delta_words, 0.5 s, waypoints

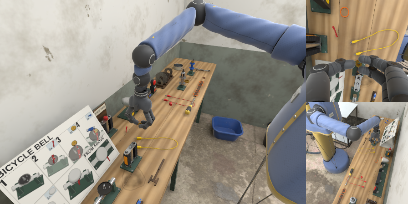R -59 585 702, -6 100 3, 93 7 -35, 7, tips 0 -16 159, 15 13 160, -15 13 159. Base. Camera 736, 1 54 84, 100 -2 0

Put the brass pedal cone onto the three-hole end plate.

R left 37 near 105 cw 3 tipleft 1 close 3t500502498i500500500m500500500 B500500500
